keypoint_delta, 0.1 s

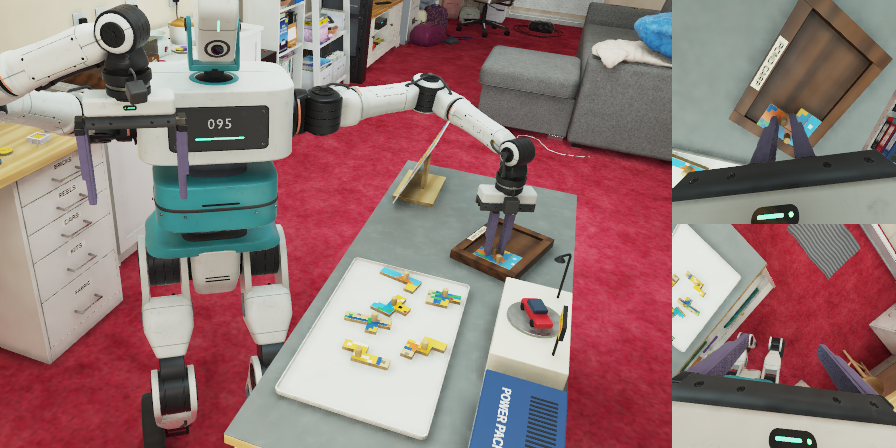R -286 478 898, 0 100 0, -96 0 -28, 128. L 445 784 1292, 0 100 0, 100 0 7, 22. Base. Camera 825, 4 50 87, 100 -7 0

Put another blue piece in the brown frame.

R500500500 L500500500505500501495500500 B500500500
